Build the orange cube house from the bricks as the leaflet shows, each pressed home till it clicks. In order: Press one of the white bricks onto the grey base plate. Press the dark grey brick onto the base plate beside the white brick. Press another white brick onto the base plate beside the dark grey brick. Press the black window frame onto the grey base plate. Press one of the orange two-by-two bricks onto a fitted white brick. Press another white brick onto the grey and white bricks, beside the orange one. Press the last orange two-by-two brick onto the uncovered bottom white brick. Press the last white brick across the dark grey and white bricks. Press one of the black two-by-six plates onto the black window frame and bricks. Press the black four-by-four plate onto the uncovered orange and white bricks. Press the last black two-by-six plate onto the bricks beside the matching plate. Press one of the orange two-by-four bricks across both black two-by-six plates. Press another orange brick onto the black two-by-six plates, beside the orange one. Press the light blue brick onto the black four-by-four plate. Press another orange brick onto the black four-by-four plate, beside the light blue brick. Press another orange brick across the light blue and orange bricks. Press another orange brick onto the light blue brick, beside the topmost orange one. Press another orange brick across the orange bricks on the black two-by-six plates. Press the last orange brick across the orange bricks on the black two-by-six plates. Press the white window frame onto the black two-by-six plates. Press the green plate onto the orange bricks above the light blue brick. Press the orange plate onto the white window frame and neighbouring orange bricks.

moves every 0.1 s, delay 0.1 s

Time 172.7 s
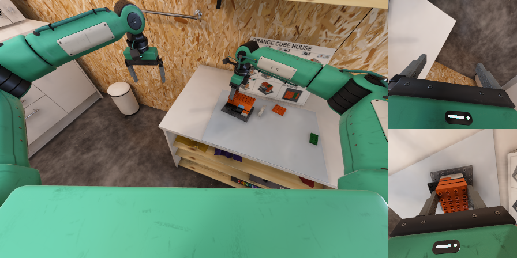C555 R555619390501600499555500583063e616560320 L451586374500600499400500500110e379544317

R502500500
R500500498
R498500496
R499500498
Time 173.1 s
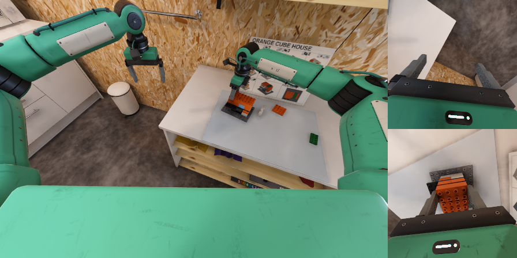C555 R555620390501600500555500583063e616561320 L451586374500600499400500500110e379544317

R501500500
R501502500
R500504500
R500507499
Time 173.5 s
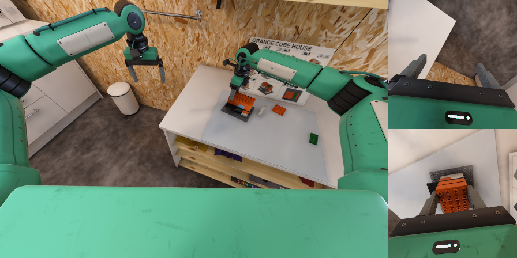C555 R555620390501600499555500583063e616561320 L451586374500600499400500500110e379544317

R501511499
R501514499
R501516499
R501514499500500500500
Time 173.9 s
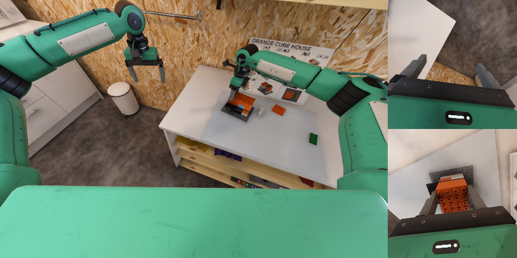C555 R556621391501600500555499583063e616562321 L451586375500600499400500500110e379544318

hold
hold
R501507499
R500501499500500500513
R500500499
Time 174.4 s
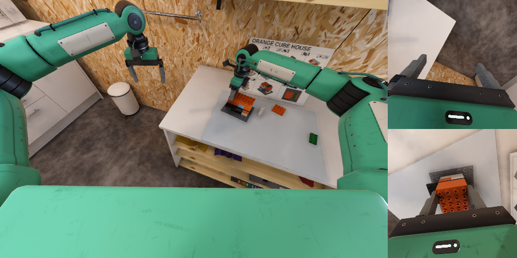C555 R556621390501600500555499583063e616562320 L451587375500600499400500500110e379544318

hold
hold
R500497498
hold
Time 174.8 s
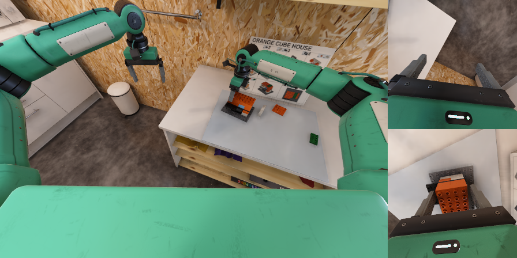C555 R555621390501600500555500583076e617561320 L451586374500600499400500500110e379544317

hold
R500489499
R503479498
R517480493500501500500
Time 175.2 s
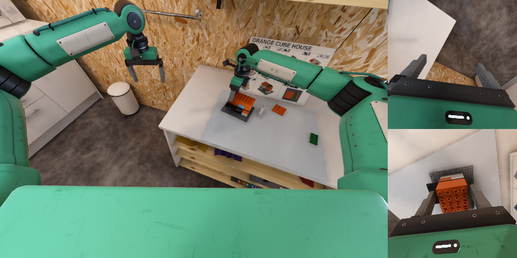C555 R556618390501600500555500583076e617559319 L451586374500600499400500500110e379544317

R532487488500502500500
R543494485
R549498484500501500500
R550500483500502500500
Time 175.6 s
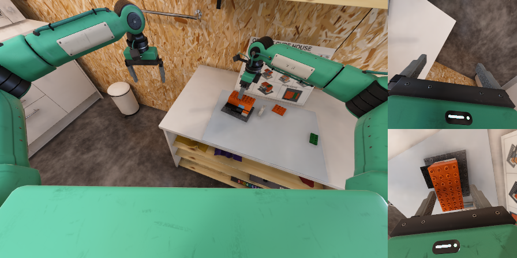C555 R571613385501600500557499582076e630558310 L451586374500600499400500500110e379544317

R548502483500502500503
R541516486
R532529489499501500500
R523530492
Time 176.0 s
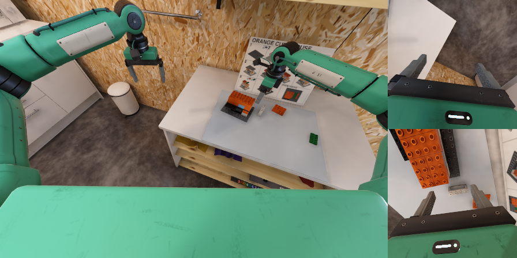C555 R590618379501600500559500581079e640561299 L451586374500600499400500500110e379544317

R515521495500501500500
R506510497
R501502498
hold
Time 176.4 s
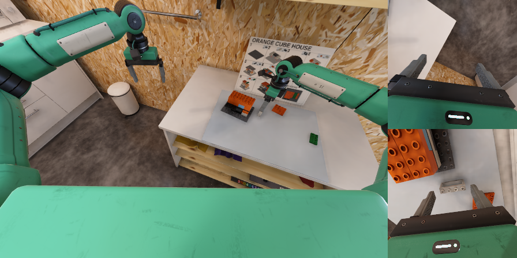C555 R596626377500600500560500580079e642563296 L451586374500600499400500500110e379544317

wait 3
R499498499
R498498499
hold
hold
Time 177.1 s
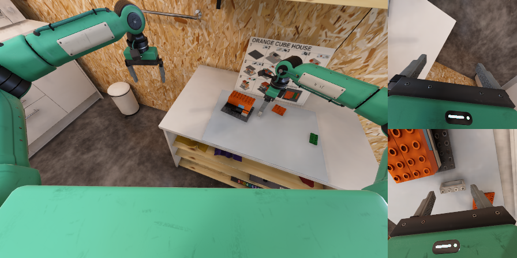C555 R596626377500600500560500580079e642563296 L451586374500600499400500500110e379544317

hold
R500511499
R500522499500499499500e496506504
R500517499
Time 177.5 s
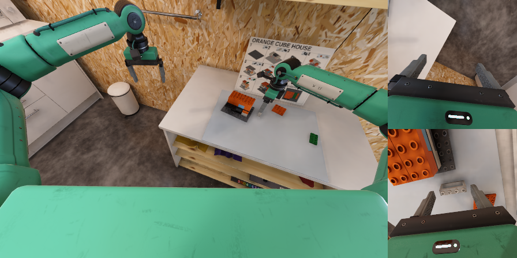C555 R596631377501600499559500581079e641564297 L451586374500600499400500500110e379544317

R500507500
hold
hold
R499499499500500500460
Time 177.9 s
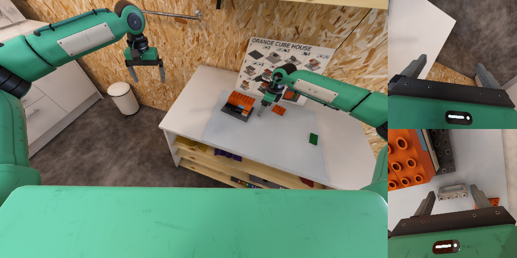C555 R596634377501600499559500581079e641565297 L451587374500600499400500500110e379544317

R499499499500500500460
R500499499500500500460
R500498499500500500490
R500498499500500500490
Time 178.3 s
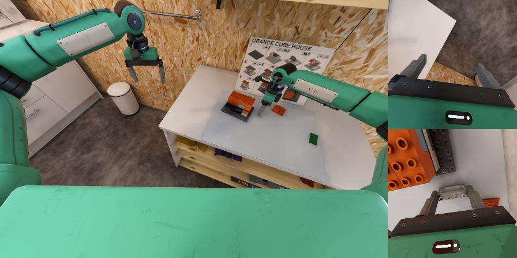C555 R596634377501600499559500581063e641565297 L451587374500600499400500500110e379544317

R499499499501500500490
hold
hold
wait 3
R500486499
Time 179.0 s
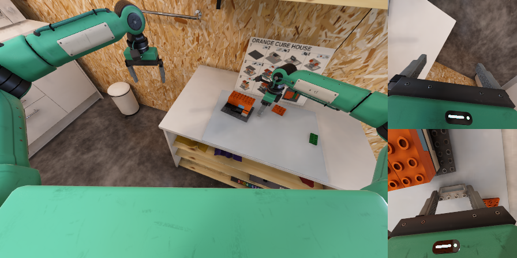C555 R596634377501600500559499581063e641565296 L451587374500600499400500500110e379544317

R498473499500499500500
R491463499500491500500
R483459500500482500500
R477455500500477500500
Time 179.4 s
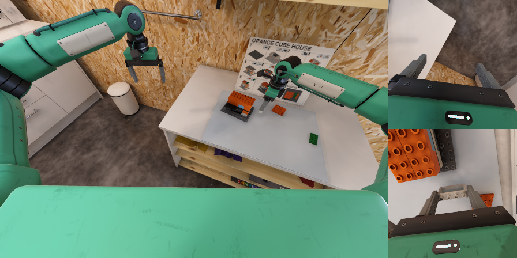C555 R593622377501600500551499586063e641560298 L451587374500600499400500500110e379544317

R473456500500473500500
R470471500500469500500
R468488500500466499500e484493518 Le501501501
R466497500500464500500
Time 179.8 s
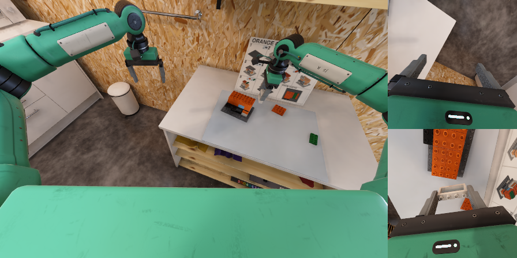C555 R581607377501600500509500600063e636555304 L451587374500600499400500500110e379544317

R465499500500464500500
R465500499500464500500
R466499500500464500500
R466501500500465500500
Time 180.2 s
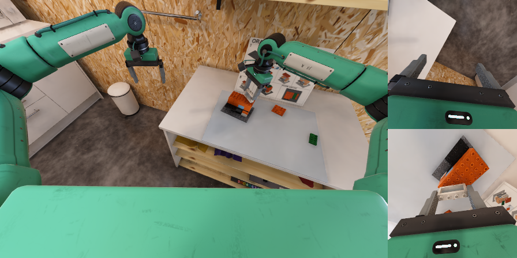C555 R566607378501600500455500589063e629556311 L451587374500600499400500500110e379545317

R467503500500466500500
R474506499500472500500
R483507499500481501500
R492504499500491501500
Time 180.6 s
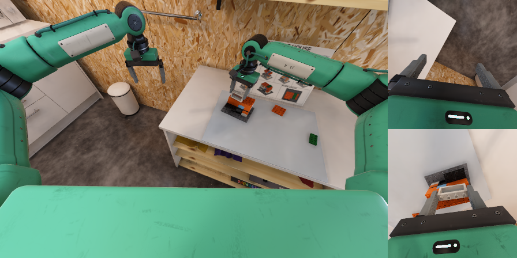C555 R553610378501600500419501559063e622557316 L451587374500600499400500500110e379544317

R498501499500498500500
hold
hold
hold
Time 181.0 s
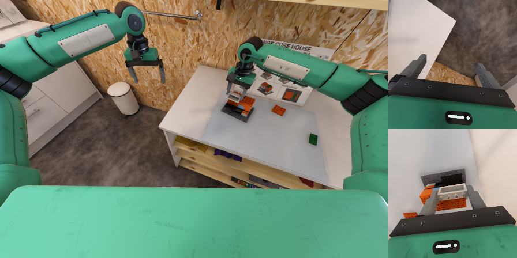C555 R552611378500600500417500555063e622558316 L451587374500600499400500500110e379545317

hold
R501499499
R502499499
hold
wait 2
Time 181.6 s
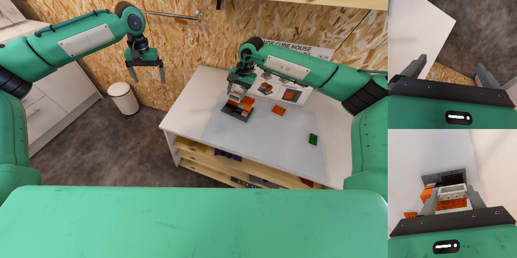C555 R552611378500600500417500556063e622558316 L451587374500600499400500500110e379545317

R499508499
R499518499500499500500
R500519499
R500515499
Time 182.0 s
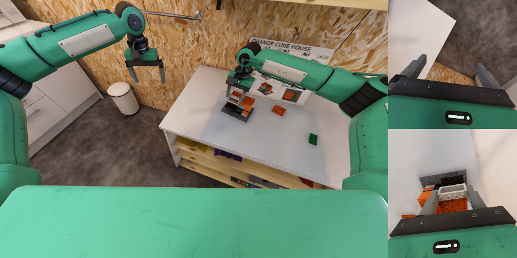C555 R552617378500600500416501555063e622560316 L451587374500600499400500500110e379545317

R501511500
R502507502
R502503501
hold
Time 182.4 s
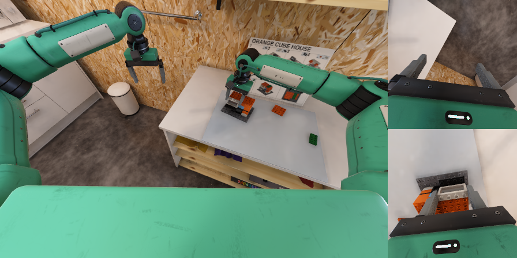C555 R553621379500600499416501555063e622562316 L451587374500600499400500500110e379545317

R499500500
R498500500
hold
R500500499
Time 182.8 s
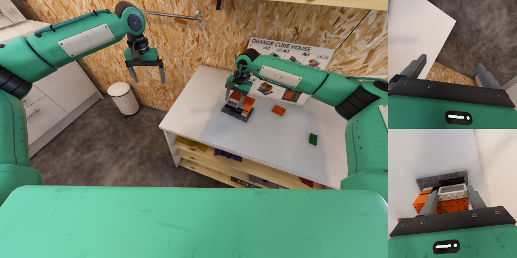C555 R552621379501600499416501555063e621562317 L451587374500600499400500500110e379545317

R500502498
R500504498
R500507498
R500510498
